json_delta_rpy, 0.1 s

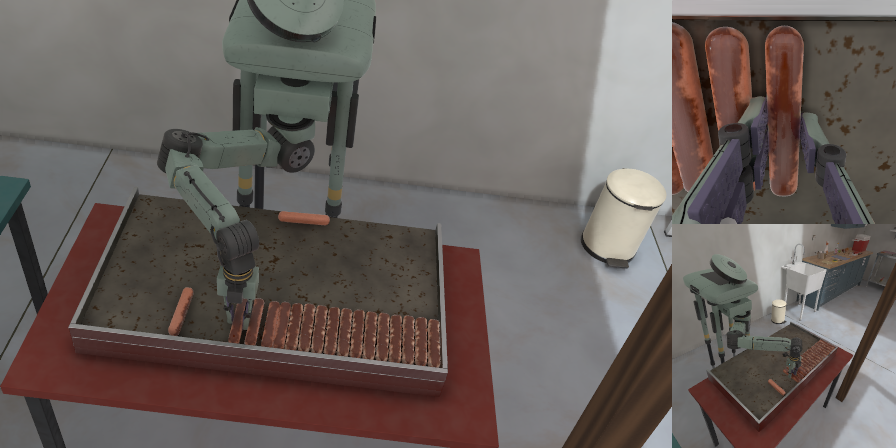R 771 -42 26, 0 0 -100, 0 -100 0, 24. Base. Camera 1789 153 1284, -74 0 -68, -8 99 9

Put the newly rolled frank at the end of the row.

{"arm": {"position": {"x": 0.3, "y": 1.6, "z": -0.5}, "grip": 0.30}}
